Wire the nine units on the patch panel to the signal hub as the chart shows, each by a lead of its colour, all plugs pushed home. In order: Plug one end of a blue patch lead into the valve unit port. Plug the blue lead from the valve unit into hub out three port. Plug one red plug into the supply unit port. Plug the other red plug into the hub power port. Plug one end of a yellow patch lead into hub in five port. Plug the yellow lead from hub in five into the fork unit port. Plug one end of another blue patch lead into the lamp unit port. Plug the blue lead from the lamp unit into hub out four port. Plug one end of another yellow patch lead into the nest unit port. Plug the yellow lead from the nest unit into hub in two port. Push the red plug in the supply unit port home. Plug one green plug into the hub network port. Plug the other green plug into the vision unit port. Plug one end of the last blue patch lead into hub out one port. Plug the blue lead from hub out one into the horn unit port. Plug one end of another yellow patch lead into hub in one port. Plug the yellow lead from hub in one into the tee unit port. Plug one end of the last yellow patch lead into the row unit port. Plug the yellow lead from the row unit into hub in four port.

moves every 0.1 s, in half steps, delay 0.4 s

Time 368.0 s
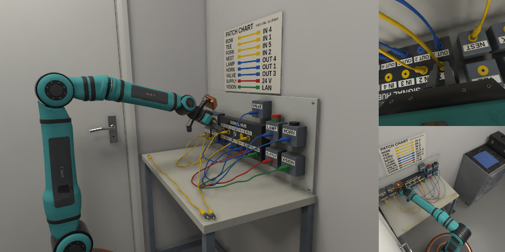C510 R537564575574560530463500593012

hold
hold
hold
hold
hold
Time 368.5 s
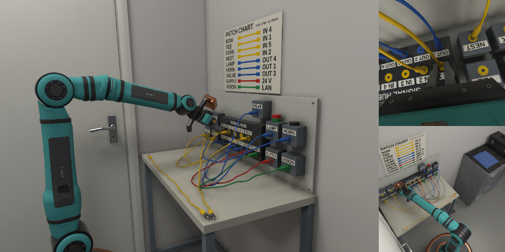C510 R537564575574560530463500593012

hold
hold
hold
hold
hold
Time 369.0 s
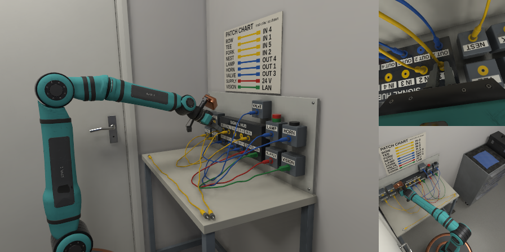C510 R537564575574560530463500593012

R496498496498502502515
R496498496498502502510
hold
R496496500500500500500
R496494500
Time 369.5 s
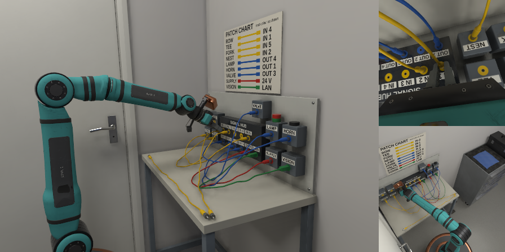C510 R537564575574560530463500593015

R484474495
R471452487500500498500
R447426473502502496500
R424414456502506494500
R405420437502512496500
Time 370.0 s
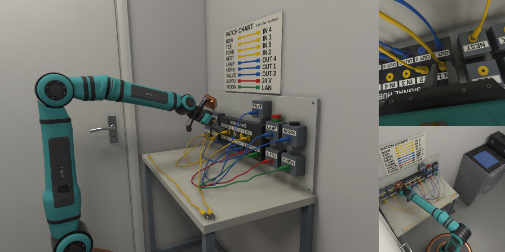C510 R537564574574560529463500593022

R392434421500520498500
R386450408500526500500
R383460402500530500500
R385466394500530500500
R391474389498528500500
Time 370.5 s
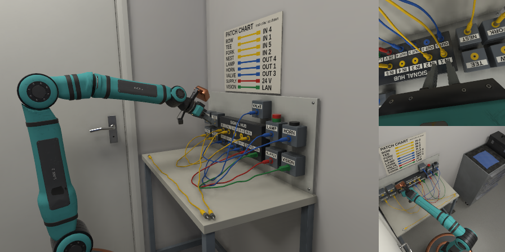C510 R523550566577558527467500594022

R404480375498528500500
R418490368498528500500
R438496369500536500500
R456504376500542500500
R472510378498550500500
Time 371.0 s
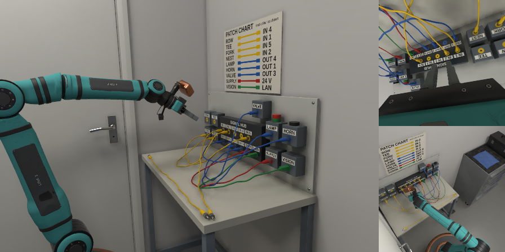C510 R503544547581558512485500599022

R486516379498554500500
R496520374498554500500
R505526366498554500500
R511528360498554500500
R515532355498556500500
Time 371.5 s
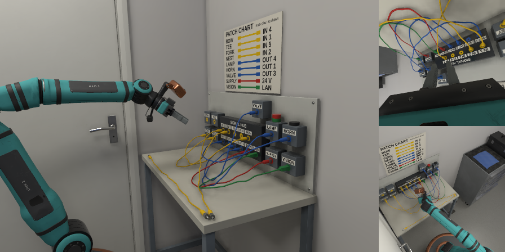C510 R495545523581558491510500599022

R517534353498556500500
R519536353498556500500
R519536355498556500500
R519534359498556500500
R517536367498556500500
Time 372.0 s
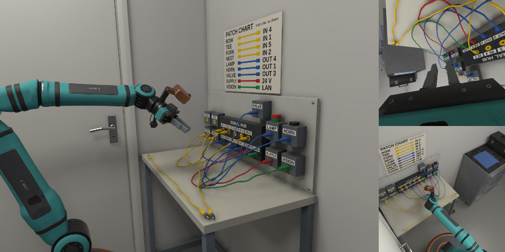C510 R497551498573558465543500590022

R516536379498554500500
R516540389498554500500
R517544393498554500503
R520556389498550500500
R524570383498546500500
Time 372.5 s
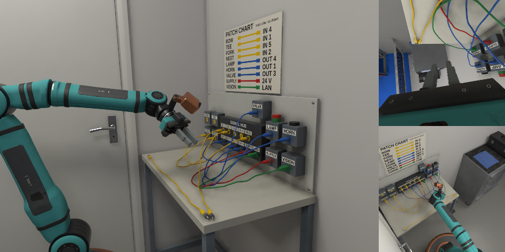C510 R501557472557558441572500570022

R526586383498542502500
R529598389498542502500
R527596407498540502500
R524586425498536500500
R517566447500528500500
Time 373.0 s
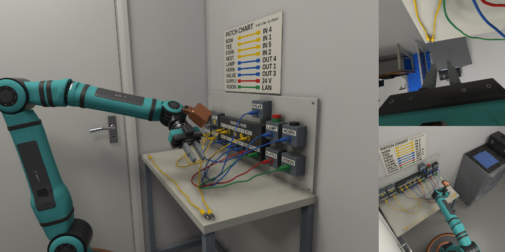C510 R505568452536557427590500544025

R510546464500518500500
R505528478500512500500
R503518488
hold
hold
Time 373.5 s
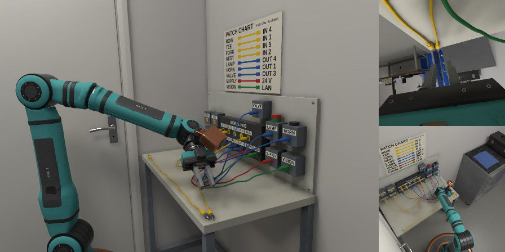C510 R510583438519557420597501524025

hold
R498498500
hold
hold
hold
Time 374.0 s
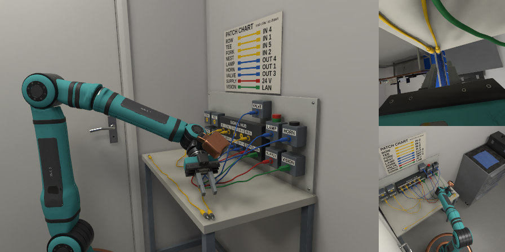C510 R511586436517557420598501522025

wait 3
R500518502
R502538502502502498500
R504552502
R504552500
R500546500
R498538500
R502526500
R506518500
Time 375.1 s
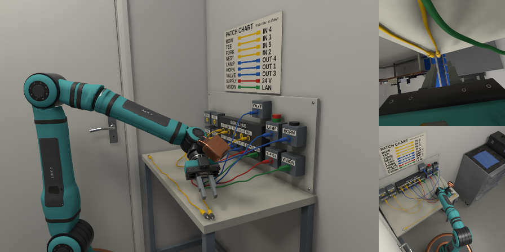C510 R511591437517558420598500521025

R508508498
R510502498
R510498496
R510498498
R508498498
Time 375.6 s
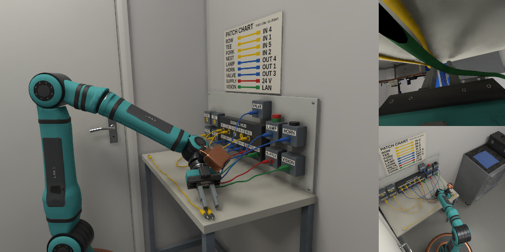C510 R512598437517558420598500521025

R506498498
R502498498
R498498498
R492498498
R488498497
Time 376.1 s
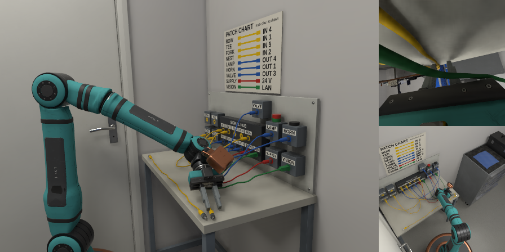C510 R514598436517558420598500521025

R486498497
R486498497
R488496497
R492496496
hold
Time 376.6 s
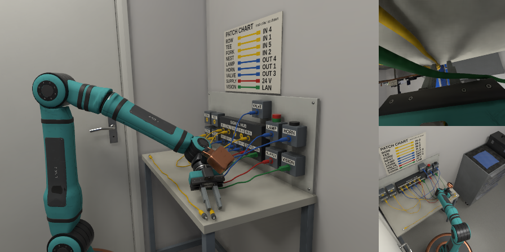C510 R514598436517558420598500521025

R498498494
R498498490
R501498484
R503498478
R503498474
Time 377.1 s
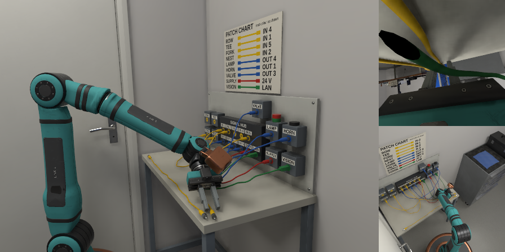C510 R512598435517558420598500521025

R503498474
R503498478
hold
hold
hold
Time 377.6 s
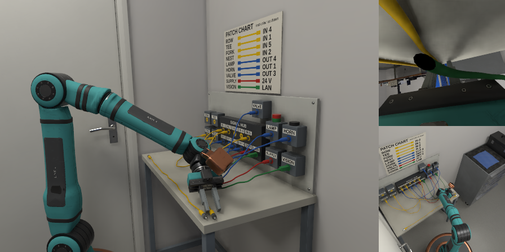C510 R513598432517558420598500521025

R498496500500500500475
hold
hold
hold
hold
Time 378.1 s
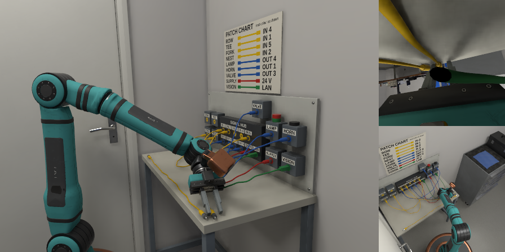C510 R514598429517558420598500521025

hold
hold
hold
hold
hold
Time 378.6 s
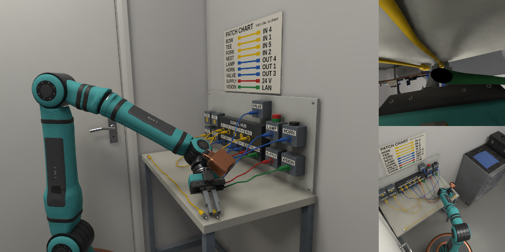C510 R514598429517558420598500521013

hold
hold
hold
hold
hold
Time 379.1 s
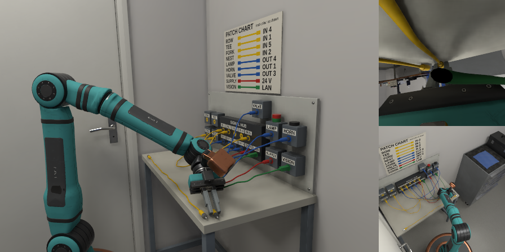C510 R514598429517558420598500521013

hold
hold
hold
hold
R495478518
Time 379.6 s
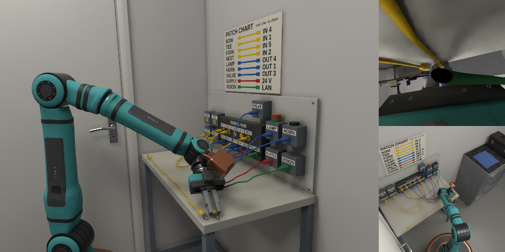C510 R514598429517558420598500521013

R490458536500498498500
R487426559498494498500
R484402573498492498500
R484390573500488498500
R487390565500486500500
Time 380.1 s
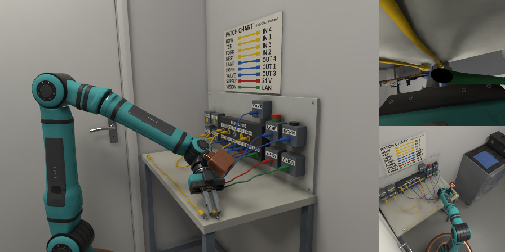C510 R514597430517558420598500521013

R492408550500486500500
R494430536
R497456520500494500500
hold
hold
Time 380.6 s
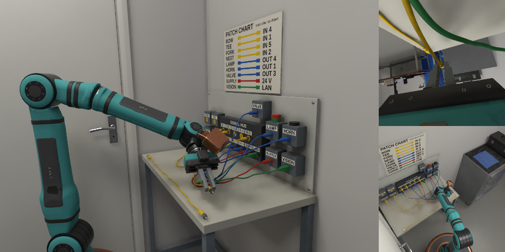C510 R511580442522557421596500527013

hold
hold
hold
hold
hold
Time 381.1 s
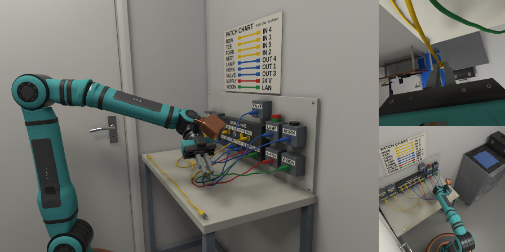C510 R511573446525557422595500530013

hold
hold
R497474512500496500500
R497448528500492500500
R494414548500488500500
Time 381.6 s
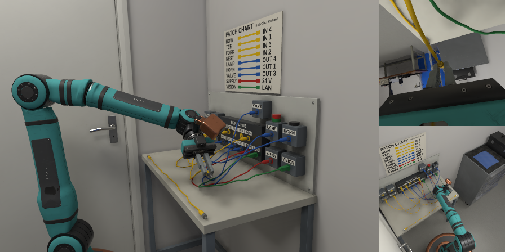C510 R511573446525557422595500530013

R493392568500484500500
R488382584500484500500
R485384599500480500500
R483396607500472500500
R480408615500462500500
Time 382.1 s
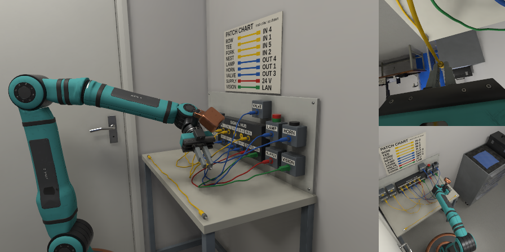C510 R510564451529557423594500535013

R478420623500454500500
R473428633502452500500
R471434641502452498500
R471436645502454498500
R471442647502454500500
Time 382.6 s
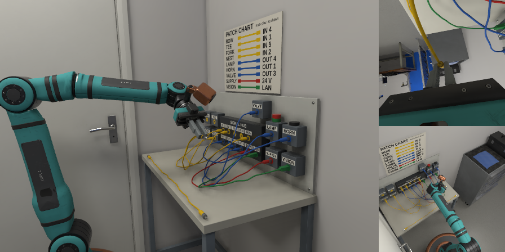C510 R508545471542557429586501552013

R473446651500452500500
R472454653500452500500
R476460657500450500500
R478468659502450500500
R482474661502448500500
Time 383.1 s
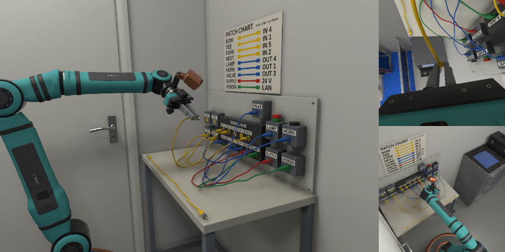C510 R502533497561557445567500574013

R484484661502446500500
R488492662502444500500
R490500662502444500500
R494506660502444500500
R496512660502444500500
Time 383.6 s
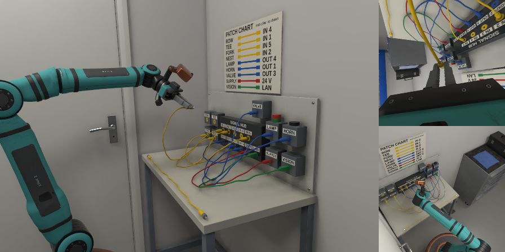C510 R498527527575557467540501592013

R500516654502444500500
R505522642502444500500
R512526631502444500500
R526538623502450500500
R542548618502456500500
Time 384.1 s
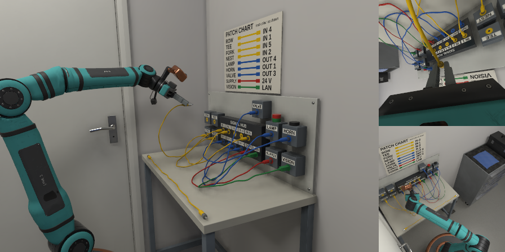C510 R497528556582557495506501600013

R563564609500464502500
R579576596500470502500
R582576574500478502500
R577568554500482502500
R560552535
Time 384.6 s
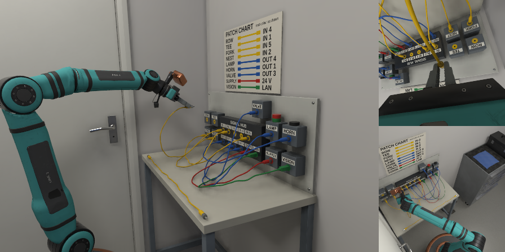C510 R502535580579558520476500597013

R545536522500490502500
R527522513
R518514507
hold
hold
